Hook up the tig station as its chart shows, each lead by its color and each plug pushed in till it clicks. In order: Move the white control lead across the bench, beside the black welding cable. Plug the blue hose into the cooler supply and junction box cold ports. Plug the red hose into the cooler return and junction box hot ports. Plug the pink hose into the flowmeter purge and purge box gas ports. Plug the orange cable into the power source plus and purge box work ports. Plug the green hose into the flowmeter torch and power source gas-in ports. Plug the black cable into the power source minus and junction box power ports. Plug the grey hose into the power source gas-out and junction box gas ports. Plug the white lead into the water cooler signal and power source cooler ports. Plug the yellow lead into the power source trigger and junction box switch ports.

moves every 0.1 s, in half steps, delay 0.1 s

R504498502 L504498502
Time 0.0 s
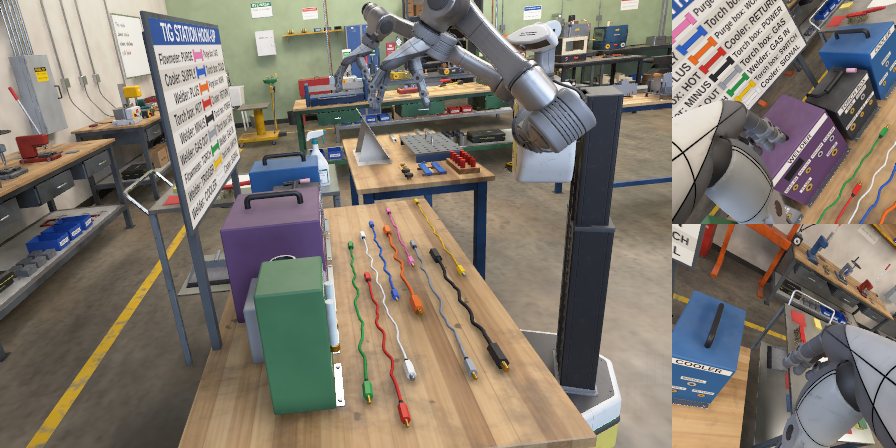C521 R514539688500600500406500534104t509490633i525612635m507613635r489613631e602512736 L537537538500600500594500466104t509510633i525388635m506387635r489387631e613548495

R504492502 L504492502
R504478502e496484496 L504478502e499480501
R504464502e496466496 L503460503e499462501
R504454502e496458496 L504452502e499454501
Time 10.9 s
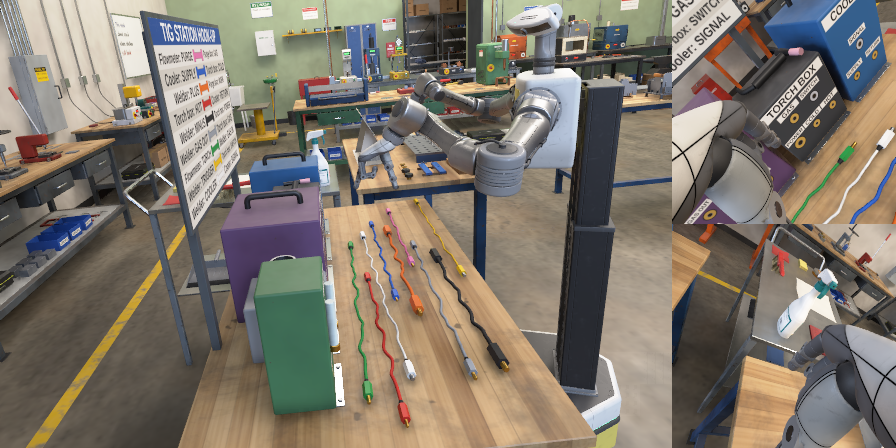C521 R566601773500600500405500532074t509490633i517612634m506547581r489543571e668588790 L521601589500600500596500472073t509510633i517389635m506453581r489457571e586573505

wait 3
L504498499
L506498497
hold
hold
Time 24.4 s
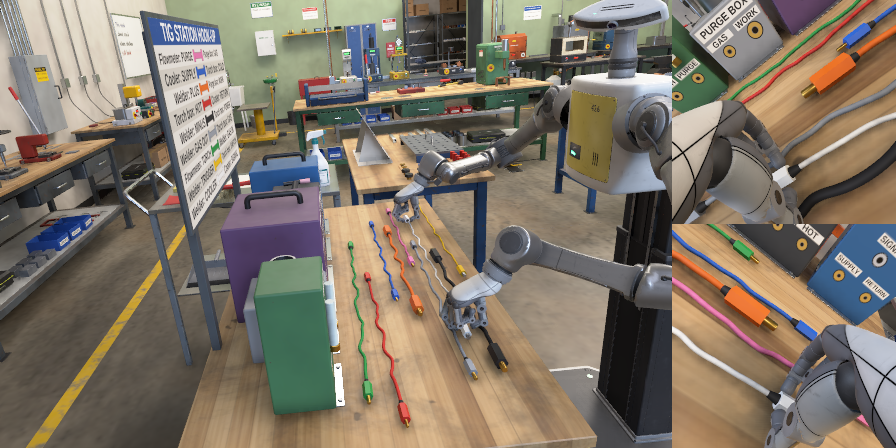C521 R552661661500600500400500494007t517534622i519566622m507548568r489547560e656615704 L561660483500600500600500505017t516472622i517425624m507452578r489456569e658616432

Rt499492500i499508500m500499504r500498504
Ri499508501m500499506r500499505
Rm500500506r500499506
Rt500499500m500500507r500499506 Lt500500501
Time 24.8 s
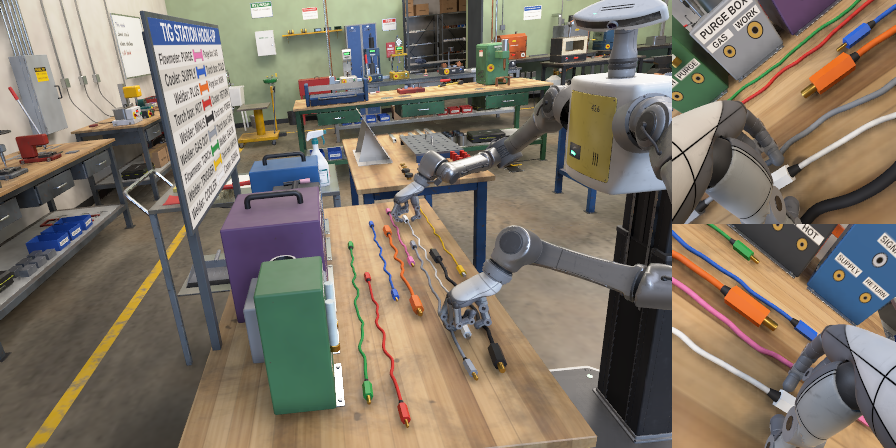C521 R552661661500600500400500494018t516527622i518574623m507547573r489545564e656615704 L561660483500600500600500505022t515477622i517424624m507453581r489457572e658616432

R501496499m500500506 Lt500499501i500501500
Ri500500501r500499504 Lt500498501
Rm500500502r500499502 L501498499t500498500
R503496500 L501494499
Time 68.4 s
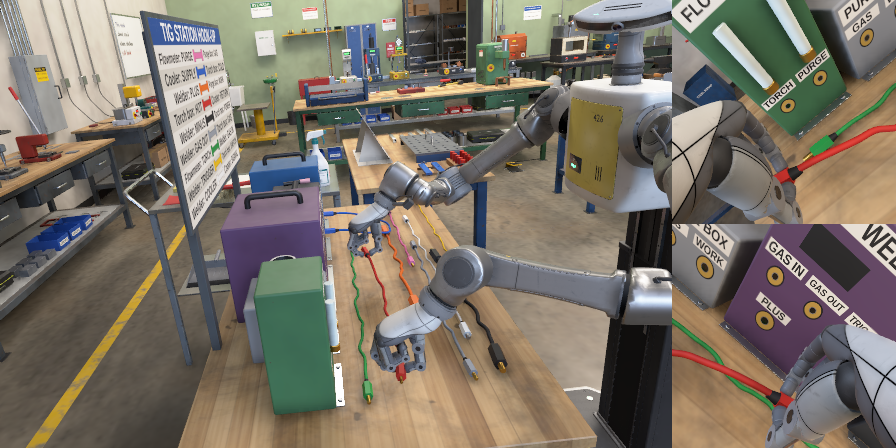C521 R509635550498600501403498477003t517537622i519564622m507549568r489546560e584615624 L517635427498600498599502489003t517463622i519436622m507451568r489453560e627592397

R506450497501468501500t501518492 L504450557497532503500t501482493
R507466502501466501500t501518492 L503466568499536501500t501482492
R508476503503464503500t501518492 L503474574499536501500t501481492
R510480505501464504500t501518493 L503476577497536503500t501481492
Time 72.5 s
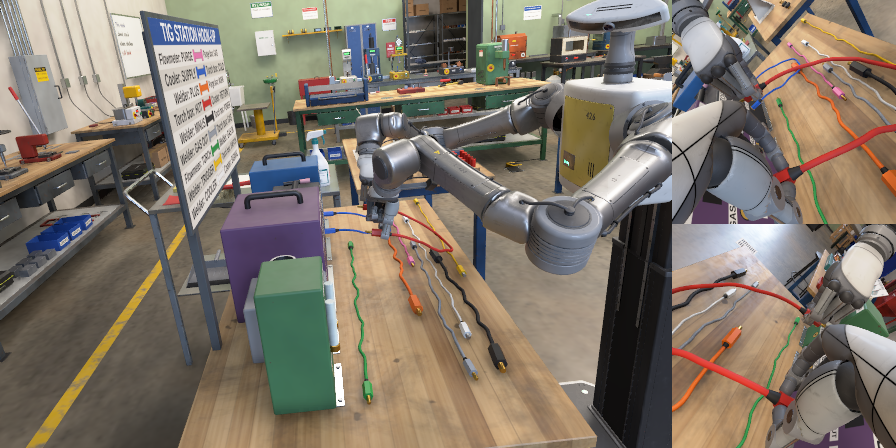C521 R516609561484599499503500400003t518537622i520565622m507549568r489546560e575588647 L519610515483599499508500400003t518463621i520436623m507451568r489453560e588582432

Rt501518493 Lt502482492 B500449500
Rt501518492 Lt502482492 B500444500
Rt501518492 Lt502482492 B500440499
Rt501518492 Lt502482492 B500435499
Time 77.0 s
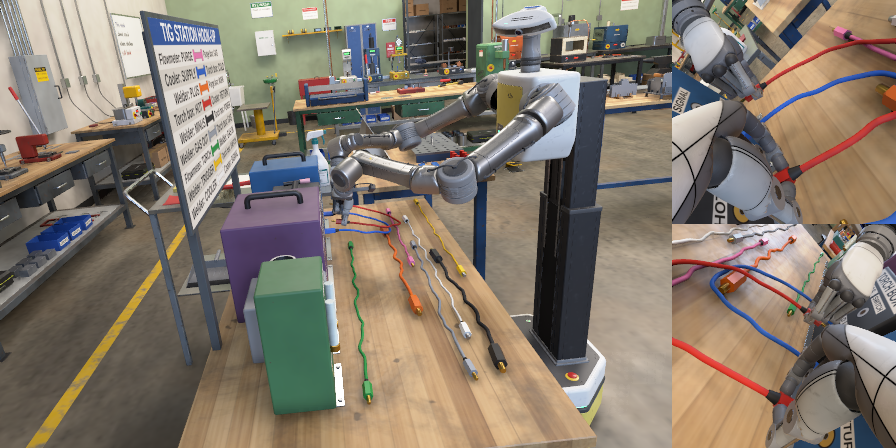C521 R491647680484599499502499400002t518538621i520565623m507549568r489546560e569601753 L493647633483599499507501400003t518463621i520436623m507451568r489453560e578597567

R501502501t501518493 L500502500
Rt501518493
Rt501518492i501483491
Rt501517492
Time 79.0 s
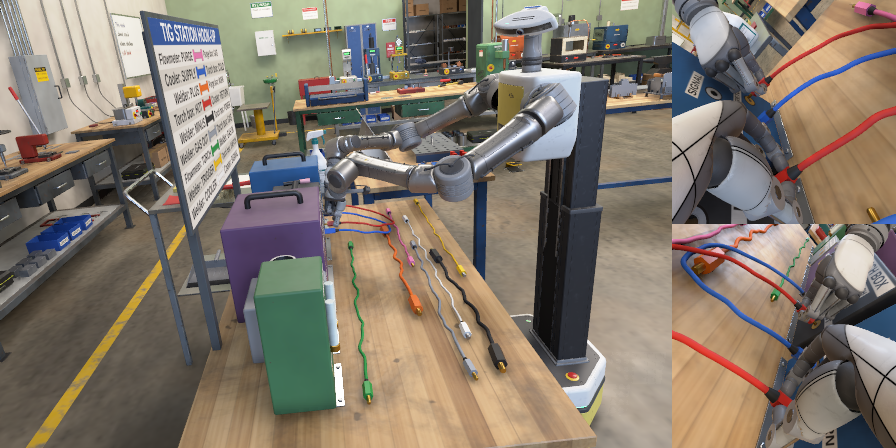C521 R485646679479598499493498400003t518538622i519564623m507549568r489546560e568600751 L486647633478598498513501401003t518463621i520436623m507451568r489453560e576596570

Rt501518492
R496494501t501518492
R503494500t501518492
R508496500t501518492
R516496502t501518492
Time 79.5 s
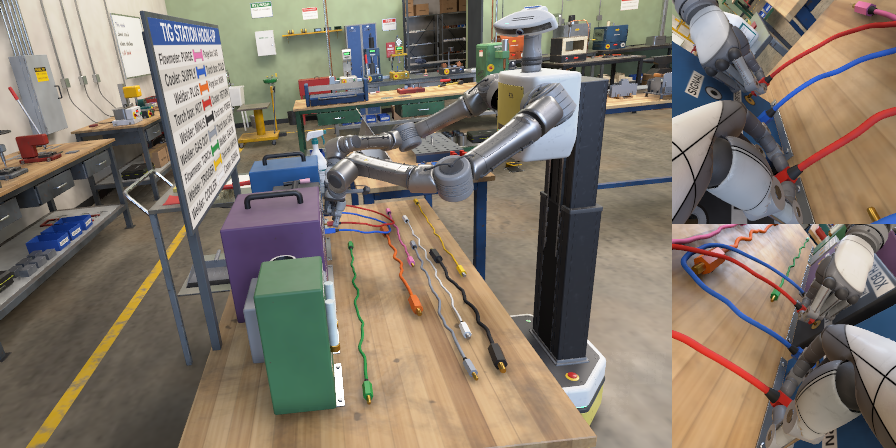C521 R485646679478598499493498400002t518538622i519564623m507549568r489546560e569601752 L486647633478598498513501401003t518463621i520436623m507451568r489453560e576596570

R518496502t501518492
Rt501518492
Rt501518492
Rt501518492
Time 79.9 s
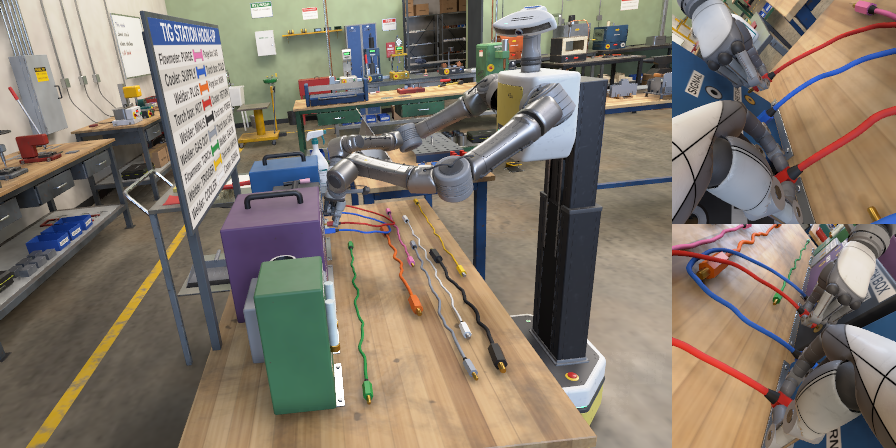C521 R487645680478598499493498400002t518538622i519564623m507549568r489546560e570601753 L486647633478598498513501401003t518463621i520436623m507451568r489453560e576596570

Rt500518492
R503498500t500518492
Rt500518492
Rt500518492
R500500500500498500500t502528486i505475485r500500501
R497504500500494497500t503531484i506472483
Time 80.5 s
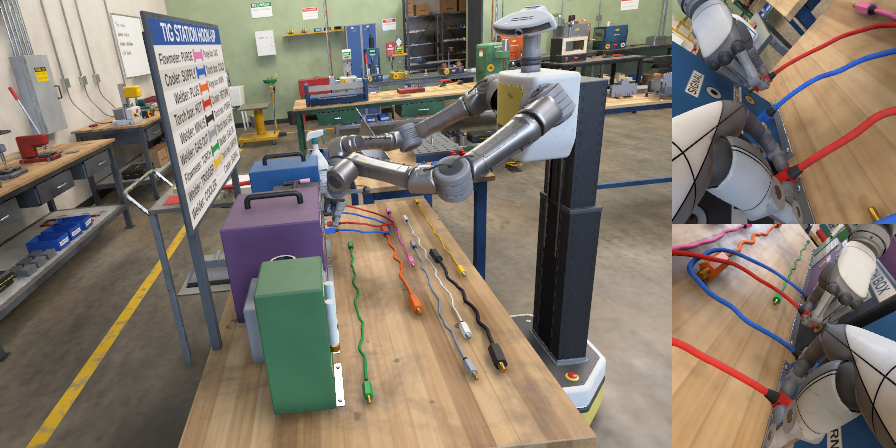C521 R487646680479598499494498400002t518538622i519564623m507549568r489546560e570601753 L486647633478598498513501401003t518463621i520436623m507451568r489453560e576596570

R496504498503490494500t503532483i506472482
R493504498503488494500t503532483i506472482
R492502497502490496500t503532482r500500499
R493498498t503532482
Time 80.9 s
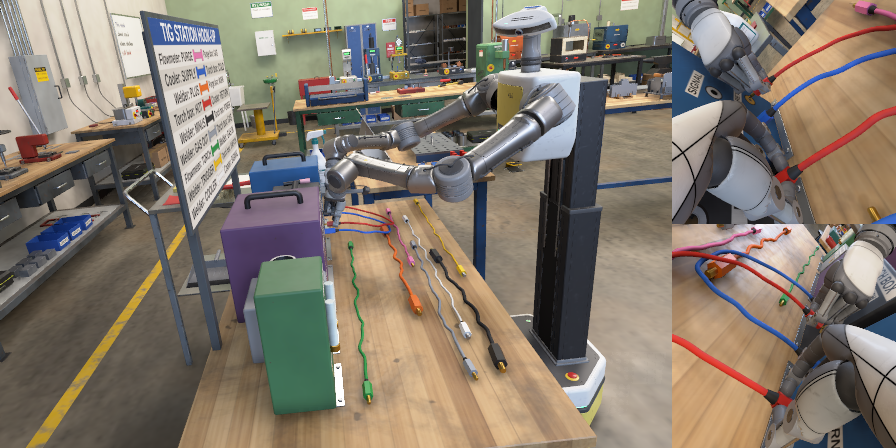C521 R486647679482598499501499400002t518538622i519563622m507549568r489546561e567599750 L486647633478598498513501401003t518463621i520436623m507451568r489453560e576596570

R494492500t503532482
R497490500t503532482
R497490500500500503500t503533482 Lt505482493
R497490500500500506500t503533482
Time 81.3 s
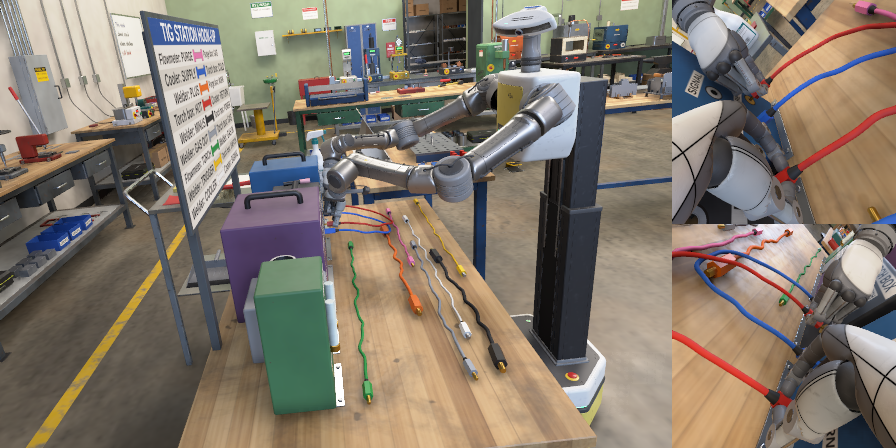C521 R484646679482598499502499400002t518538622i519563622m507549568r489546560e566597747 L486647633478598498513501401003t518463621i520436623m507451568r489453560e576596570

R497492500t503533481
Rt503533481
Rt503533481
Rt503533481
Rt503533481 Lt505482492
R499494499498502507500t503533481i506473483 L499496501500498506500t506473486i504524486r500501501
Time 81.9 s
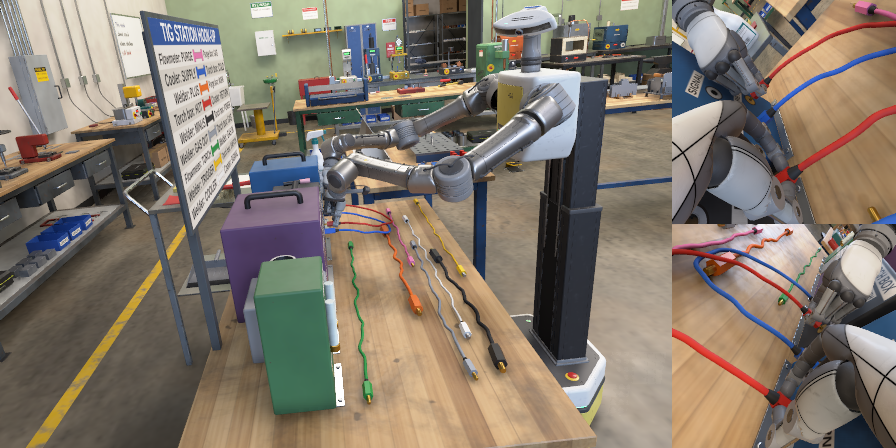C521 R484646679481598499502499400002t518538622i519563622m507549568r489546560e566597748 L486647633478598498513501401002t518462622i520436623m507451568r489453560e576596570

R497496497498504516500t503533481 L499498501501498513500t507469484i505527483
R496496498498506521500t503533481 L497496500501498521500t507468483i506528483
R494496497496506525500t503533481 L496496498501496524500i506527484
R494496497496504523500t503533481 L494496500499496520500r500499499
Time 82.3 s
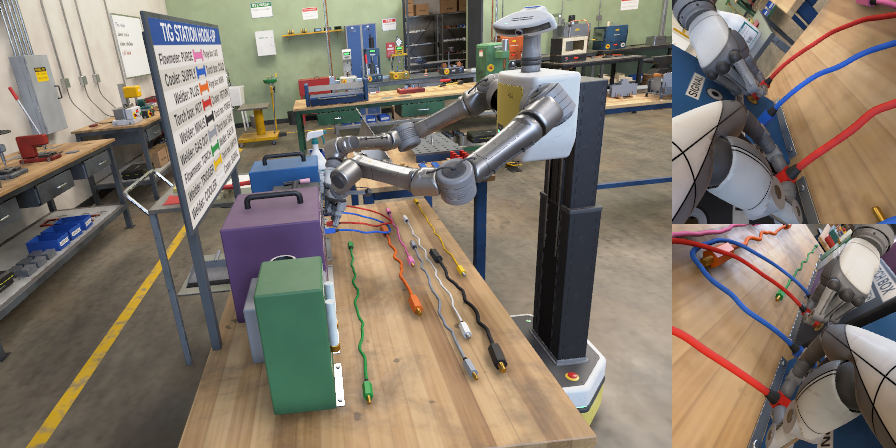C521 R483647679471596499499498400002t517537623i519563622m507549568r489546560e570602752 L485647633468595498514503401002t518462622i519437622m507451568r489454561e579600566

R490494498t503533481 L489496500501498513500
R484494498t503533481 L483496499
R477494496t503533481 L479496498
R475496496t504533482i506472481 L476496498500500503500t504468483i506528481
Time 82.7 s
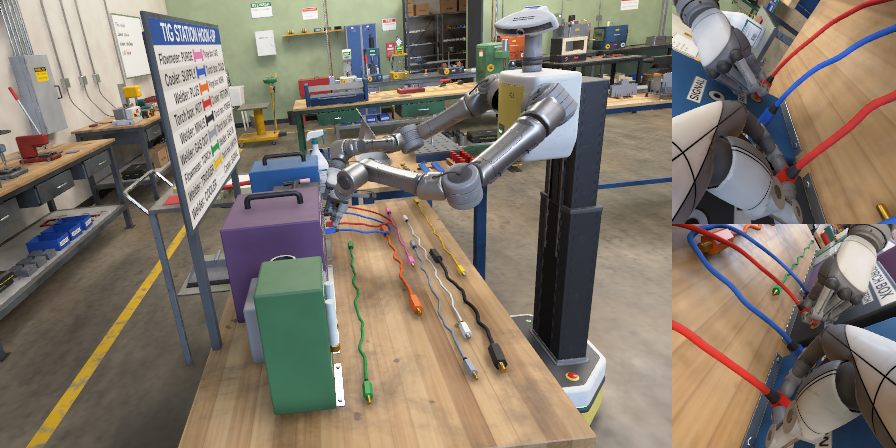C521 R482647679465593498498497400002t517537623i519563622m507549568r489546560e570603752 L484647633462593498515504401002t518462622i519437622m507451568r489453560e580601567

R476496498t504533482 L475496496t504468483
R476496498t504533482 L476496498t504468483
Rt504533482 Lt504468484
R483498499500502503500t504533482 Lt504468484r500500501
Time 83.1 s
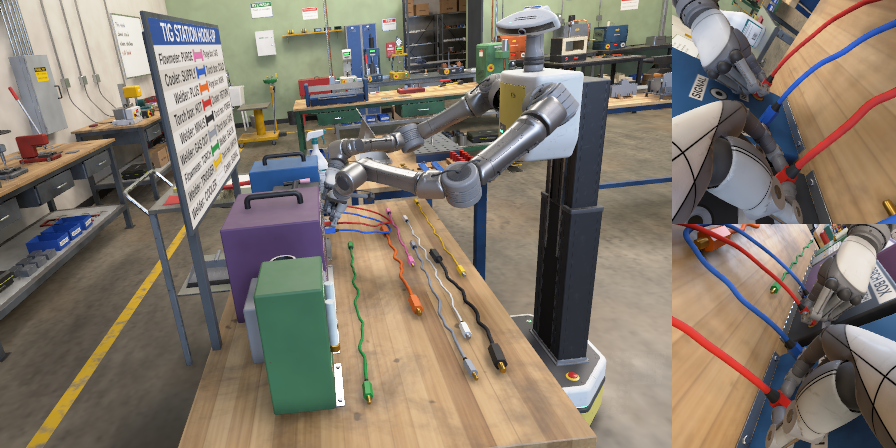C521 R481646679464593498498497400002t517537623i519563622m507549568r489546559e569602750 L483647633461592498515504401002t518463622i520437622m507451568r489453559e579601568

Rt504533482 Lt504468483
Rt504533482 Lt504468483
Rt504532483i505474483 Lt504469484i505526483
Rt501516493i502486493 Lt501484494i502514493
R486496500t500500501i500499500 L484498498t500500501i500501500r500499500
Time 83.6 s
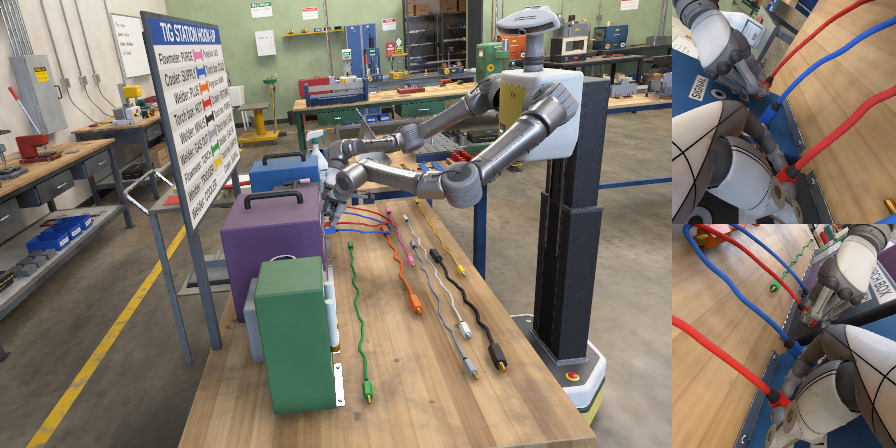C521 R481646679462593498498497400003t517537623i520562622m507549568r489546559e570603751 L483647633460592498515505401002t517463622i520437622m507451568r488454559e579601568

R489496500t500499500i500501500 L490498498t500501500i500499500r500499500
R493498501 L493498498r500500501
R501496501t500500499i500501500 L501496499t500500499i500499500r500500501
R507492502499500499500i500501500 L507492499i500499500e499488490
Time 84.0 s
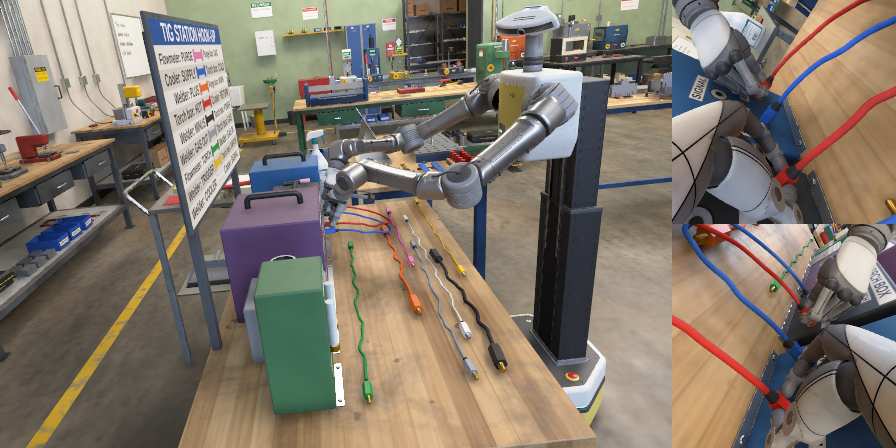C521 R481646678462592498498497400006t517534623i519564622m507549568r489546559e570603752 L483647633459591498515505401006t517466622i519436622m507451568r488454559e580601567

R516482502t499495500i500505501m500500501r500500501 L517480501500500497500t499504500i499495500m500500501r501501502e502488484
R527468502500502497500t499497500i499506501m500499506r501497504 L527466502500500500500t500503500m500501506r501503504
R538454503500506497500t499497500r500498506e503488524 L538454503501496499500t499504500i499495501r501502506
R545440501499508499500t500496500i499505501m500499507r500499507 L547442503502492496500t499504500i499495501m500501507r500501506
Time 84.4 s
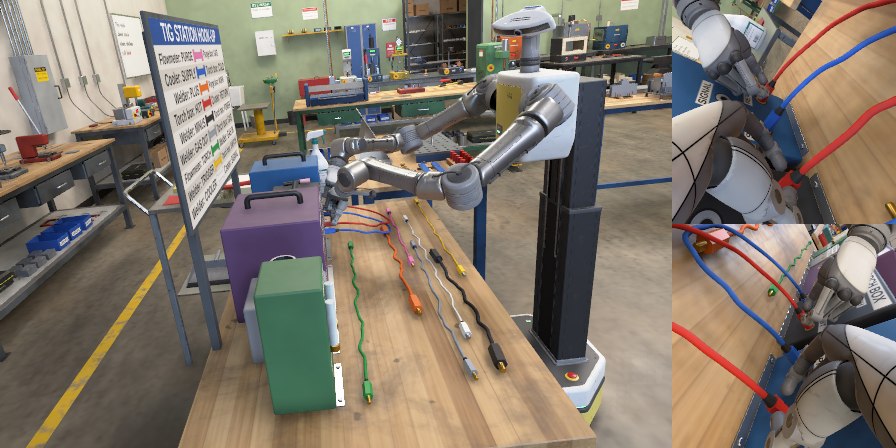C521 R484642679462592498497497400012t516531623i518570623m507548572r489544562e572603757 L486642633460591498515505401011t517469622i519431622m507452572r489456562e582599561

R549430503497514497500m500499506r500499506 L551430504502486496500m500501506r500501506
R554422502496520493500r500500505 L552422506504480496500r500500505
R554420502495526491500m499500503 L552418500506474495500m499500503r500500503
R554424505493530493500r500500502 L554422493507470493500r500500502
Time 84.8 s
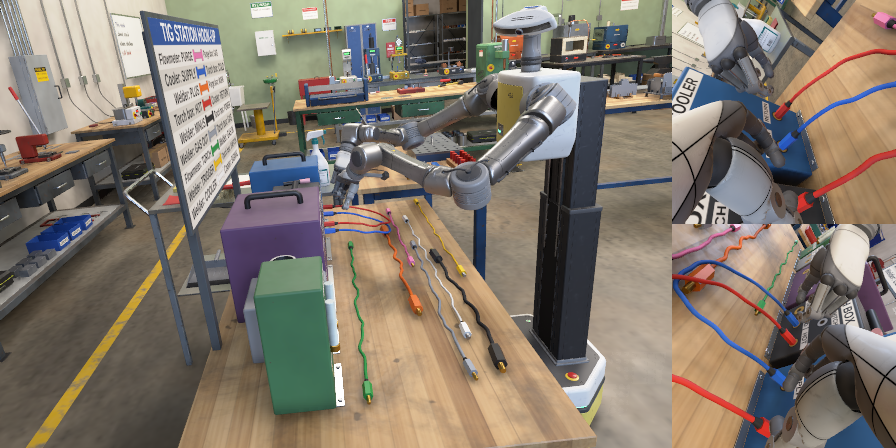C521 R495626679464593501485495401017t516527623i518573624m507546579r489543570e574601764 L497627634462592496527507404016t516472622i518426623m507453579r489456570e586597554

R552438506493532493500t500501500 L554434482509468492500
R549452509495534491500 L553452466507468490500
R546470511495534491500 L551472449507466490500
R545488516495536491500 L550488434506464492500
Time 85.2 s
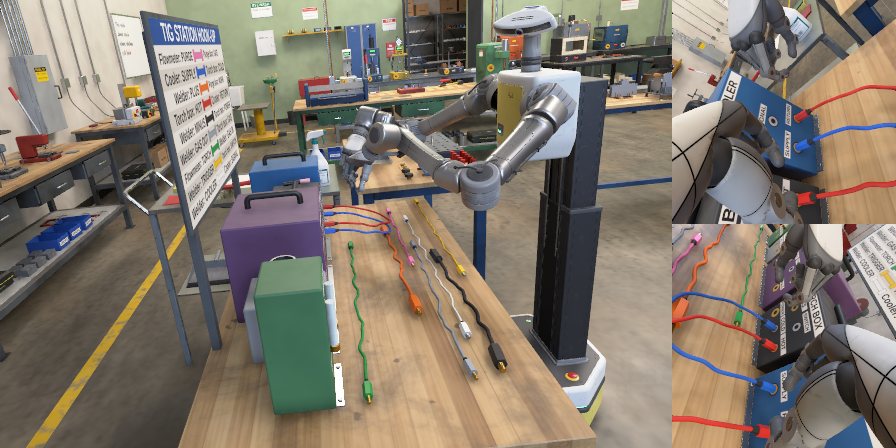C521 R506614681470595504461491408016t516528623i518574624m506547580r489543571e577602768 L508614628469595493550510414016t516472622i518426623m506453580r489457571e592597547

R545498516495536491500 L549498427506464492500
R545500516495536491500 L549502424509464492500
R543502517493536493500 L548502422509466492500
R543504517493536493500 L549502421506466492500
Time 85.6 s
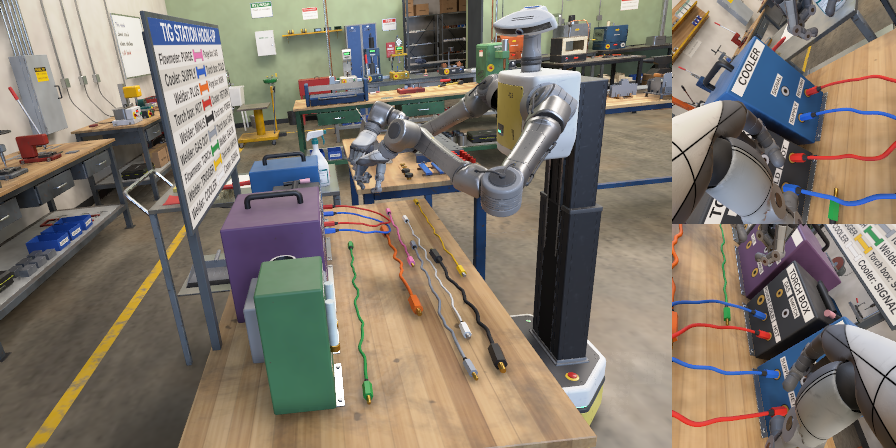C521 R514614684476597506440490421016t516528623i518574624m506547580r489543571e580606769 L517614614475596492569512429016t516472622i518426623m506453580r489457571e601599539

R542502518495536491500 L549502424506464492500
R543502520495536491500 L549504424507464490500
R545502518495536491500 L548502422507464490500
R543502517495536491500 L549502421506464492500e562498469
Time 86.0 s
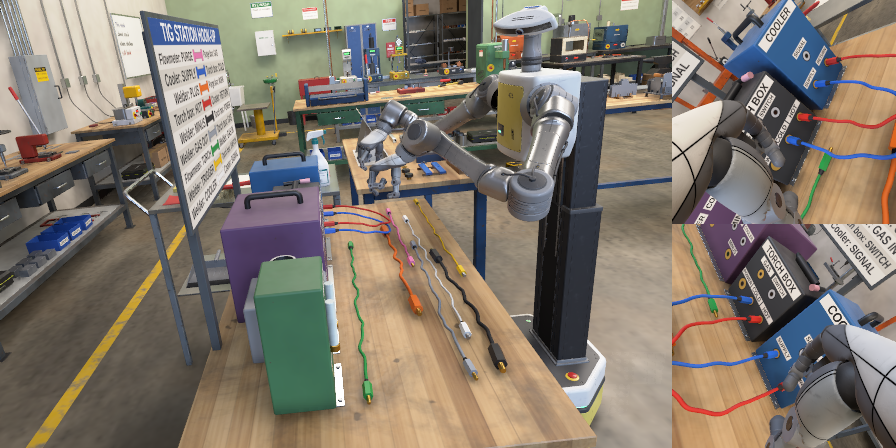C521 R523614688483598506420490440016t516528623i518574624m506547580r489543571e584612768 L528614597483598492586511450016t516472622i518426623m506453580r489457571e615599529

R542502518495536491500 L548502422506464492500
R542504518496536490500 L548504422506464492500
R538514517496534490500 L545514431506466492500
R533528515495534491500 L537528440506466492500
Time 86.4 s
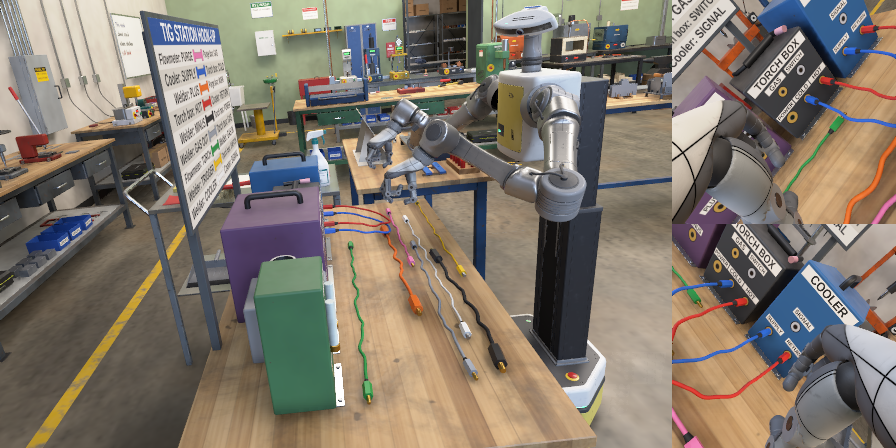C521 R534615692491600504406493467016t516528623i518574624m506547580r489543571e588619765 L539615578491599495597508478016t516472622i518426623m506453580r489457571e634597521

R525550512496532493500 L527548456506468492500
R515570508496528493500 L516568474504472493500
R508580506497524494500 L510580488504476493500
R504580504497520494500 L504580496503480494500
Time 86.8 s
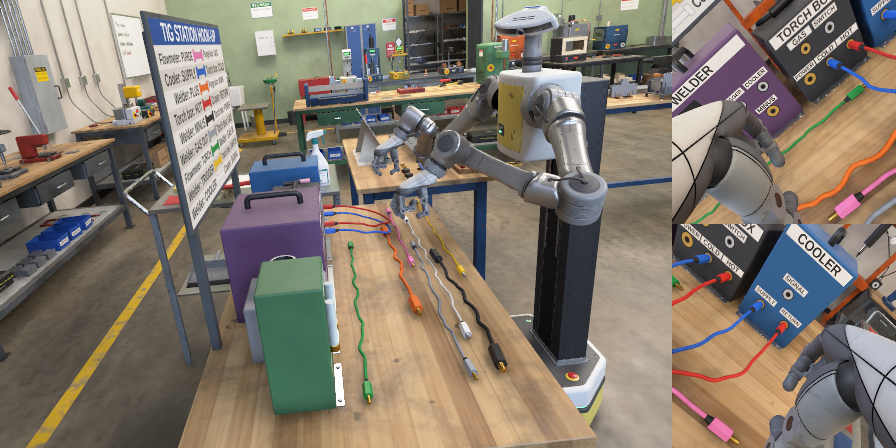C521 R538627693497600501401497490016t516528623i518574624m506547580r489543571e596628763 L544627570497600498600503500016t516472622i518426623m506453580r489457571e642604522

R503566503497516497500 L503566500502484496500
R501544501499510499500 L501544501500490497500
R501524501500506500500 L503522503500494500500
R501508501 L501508501
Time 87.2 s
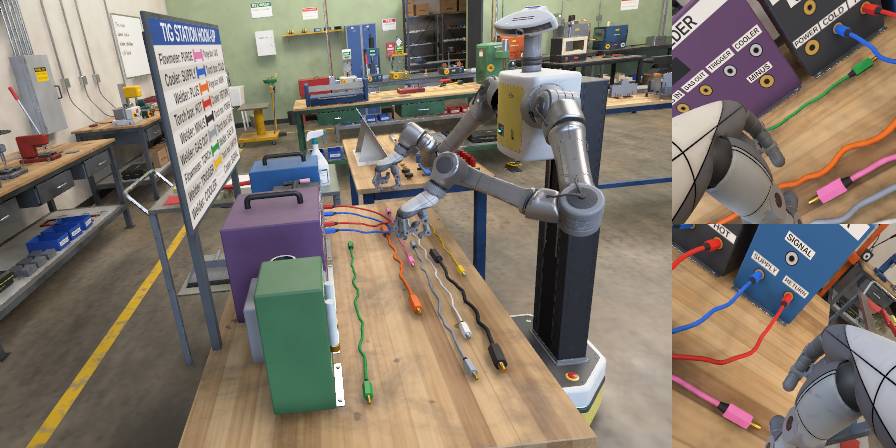C521 R538640694500600500400500500016t516528623i518574624m506547580r489543571e601632762 L545640569500600500599500510016t516472622i518426623m506453580r489457571e643611526

hold
hold
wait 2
L503496503
R501498504 L501496504
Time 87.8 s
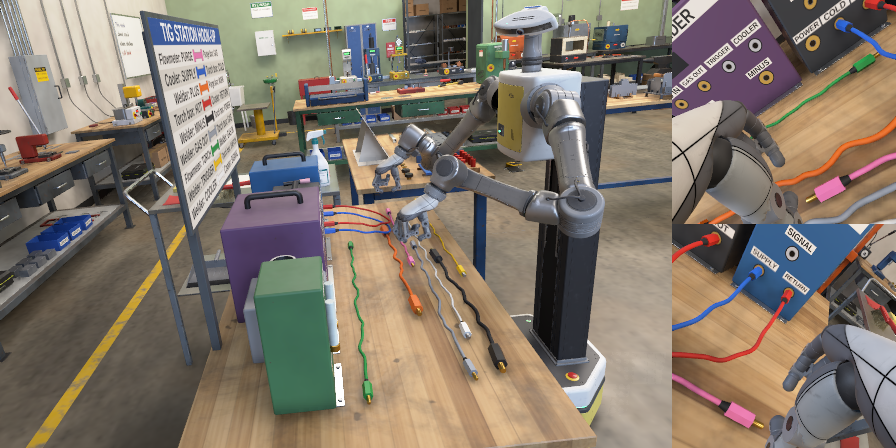C521 R538641694499600500400499501016t516528623i518574624m506547580r489543571e602633762 L545641570500600500599500511016t516472622i518426623m506453580r489457571e643611526

L501496504
hold
hold
R503502500t500501500i500499500 L503500503
R503514494499498499500 L501514510500502500500t500497500i500503500
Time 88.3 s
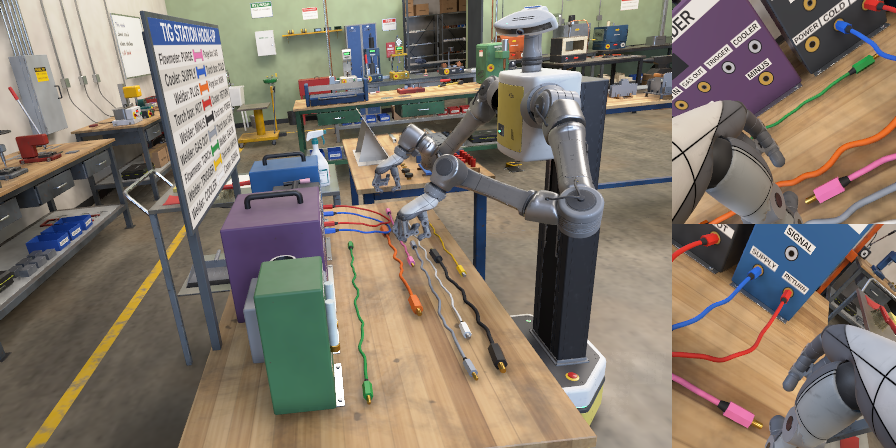C521 R538641694499600500400499501016t516528623i518574624m506547580r489543571e602633762 L544640570500600500599500511016t516472622i518426623m506453580r489457571e643612526

R500532486 L499532520500504500500t500498500i500502500
R501554475500496500500 L496552531500506500500t500492498i501508497m500500498r500500498
R501568469500494500500e516514493 L496568537500508500500t500498500i500502500m500500501r500500501
R502566476500494500500 L496566531500508500500t500495499i500505499m500499500r500500499
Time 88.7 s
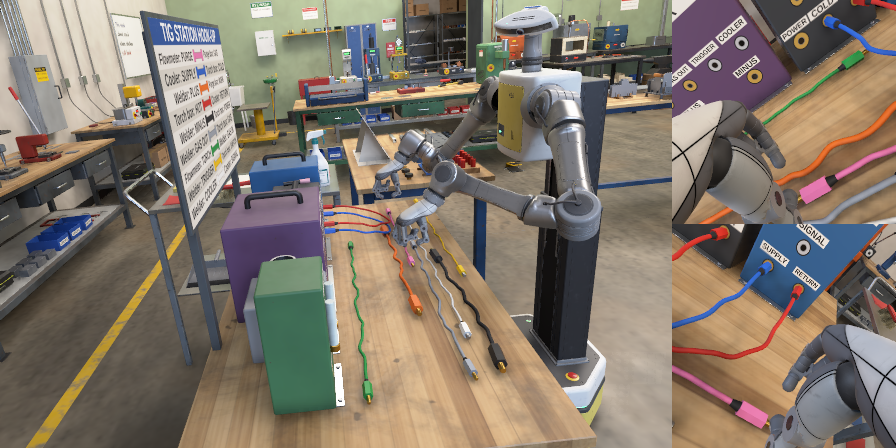C521 R538647690500600500400500499015t516529623i518573624m506547580r489543571e604635760 L544647574500600500600500508011t517469621i518430623m506453579r489457571e643616529

R503554486t501503500i500498500 L499554520t500501501i500499501m500499502r500500501
R503538494t501506500i500495500 L501538510t500498501i500502501
R503526500i500495500 L504524504t500497501i500503501
R501514501t501506500i501495500 L504512502
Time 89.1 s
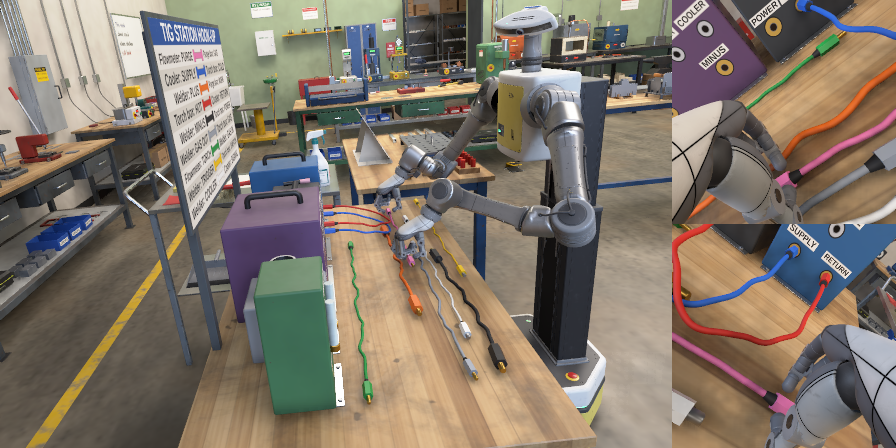C521 R538660686501600500400501496009t517533623i518570624m506547580r489543571e608637759 L543660578500600500600500505007t517466622i518431624m506453580r489457571e644622534

Rt501506500i501495500 L503508500t500501500i501505500
Rt500501499i500499500 L501508501t500493498i501508497m500500499r500500499
R503508500t501507497i501493497m500500499r500500499 Lt501486495i502514493m500500496r500500497
Rt501514494i502486494m501500497r500500497 Lt502480492i504519490
